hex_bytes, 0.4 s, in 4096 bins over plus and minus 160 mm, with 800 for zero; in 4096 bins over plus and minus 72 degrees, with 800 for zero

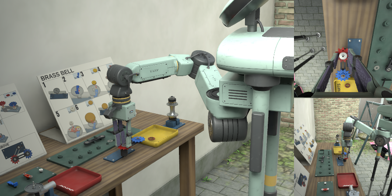R -109 602 1392, 0 100 0, -79 0 61, 27. Camera 675, -1 30 95, 100 4 0

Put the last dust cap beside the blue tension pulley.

7D984877F8007FF807C59
